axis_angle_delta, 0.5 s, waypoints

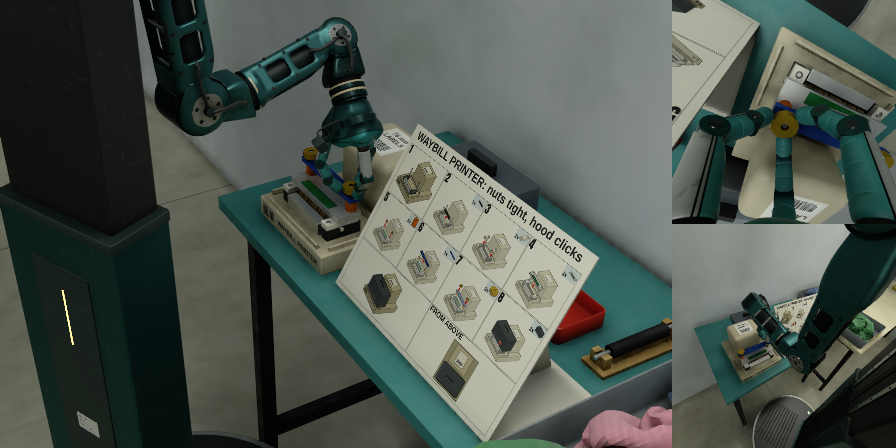R 324 -147 133, 1 0 -100, 48 88 0, 27, tips 0 -21 153, 20 12 153, -18 11 152. Base. Camera -843 -955 994, 68 49 -55, 59 -81 0

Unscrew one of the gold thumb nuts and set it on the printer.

position: 0.0 0.0 0.0; rotation: 0.00 0.01 1.00 41.3; gripper: 0.9; thumb: 0.0 1.2 -0.5; index: -1.5 -0.9 -0.8; middle: 1.4 -0.8 -0.7
base: 0.0 0.0 0.0
